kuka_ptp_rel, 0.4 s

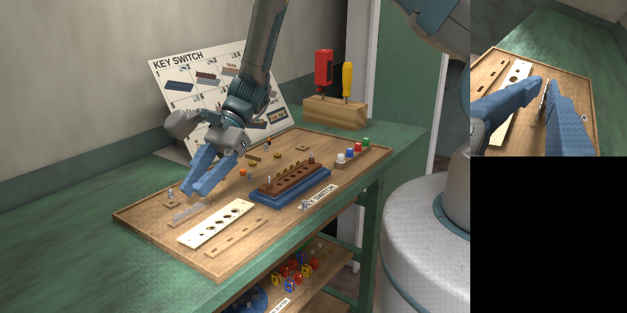R joints -13 51 106 63 63 26, 455 298 67, -36 73 -58, 90 44 -1, 14. Torso joints 219. Camera -243 485 442, 85 -35 -40, -41 -91 -6

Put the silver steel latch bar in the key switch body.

PTP_REL {A1 -0.02, A2 0.67, A3 0.96, A4 3.28, A5 -0.48, A6 -1.74}
